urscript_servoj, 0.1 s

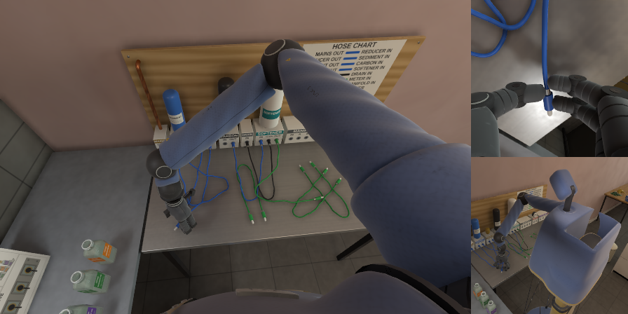R joints 84 1 -122 107 -58 -14 -24, 502 147 35, -3 4 -100, -80 -60 0, 5, tips 0 -17 159, 15 7 161, -15 15 160. Torso joints 925. Base. Head -9 51. Camera 133 -14 884, 62 -10 -78, -16 -99 0
servoj([1.4741, 0.0256, -2.1330, 1.8672, -1.0058, -0.2359, -0.4275])
rq_move(247)
set_thumb([0.000, -0.017, 0.159])
set_index([0.015, 0.007, 0.161])
set_middle([-0.015, 0.015, 0.160])
set_torso([0.925])
set_base([0.000, 0.000, 0.0000])
set_head([-0.1567, 0.8909])

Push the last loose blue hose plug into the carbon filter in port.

servoj([1.4888, 0.0455, -2.1138, 1.8900, -1.0182, -0.2315, -0.3786])
rq_move(255)
set_thumb([0.000, -0.013, 0.157])
set_index([0.015, 0.004, 0.159])
set_middle([-0.015, 0.011, 0.159])
set_head([-0.1556, 0.8913])
